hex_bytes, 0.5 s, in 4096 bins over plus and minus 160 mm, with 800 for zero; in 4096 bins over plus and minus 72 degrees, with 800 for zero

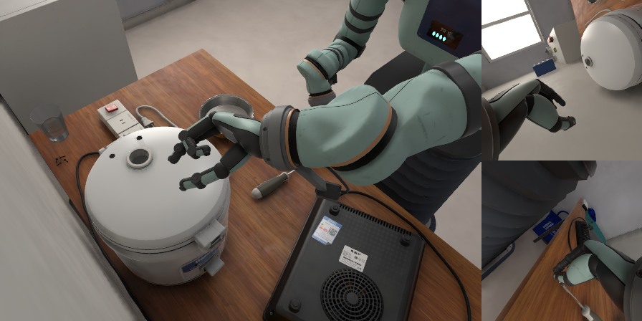R 227 741 599, -11 99 -8, 57 0 -82, 0, tips 10 34 104, 16 41 105, 5 36 60. L -66 352 247, -81 47 -36, 41 0 -91, 15, tips 13 -20 104, 13 -59 105, 5 -37 62. Camera 778, 1 80 59, 100 -1 0

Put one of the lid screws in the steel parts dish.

6B484B863800800800CC47F872680A7E88EE80C80080081B800800800800800800D00800800800800800800800800800
